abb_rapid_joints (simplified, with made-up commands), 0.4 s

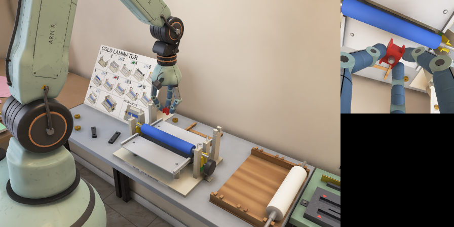R joints 7 6 121 2 45 -92, 369 -44 209, 0 1 -100, 13 99 1, 19, tips 0 -24 148, 12 8 148, -12 8 148. Torso joints 279. Base. Camera -254 -571 644, 67 55 -49, 63 -77 0
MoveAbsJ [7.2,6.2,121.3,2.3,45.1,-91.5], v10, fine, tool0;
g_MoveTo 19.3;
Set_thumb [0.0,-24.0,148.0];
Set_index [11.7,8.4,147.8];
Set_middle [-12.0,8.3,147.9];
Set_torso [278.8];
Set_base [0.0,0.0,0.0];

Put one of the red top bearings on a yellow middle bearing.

MoveAbsJ [22.3,11.6,117.7,3.8,44.0,-113.4], v300, fine, tool0;
g_MoveTo 4.5;
Set_thumb [0.0,-9.4,142.3];
Set_index [6.8,-1.0,143.9];
Set_middle [-6.6,-1.0,143.8];
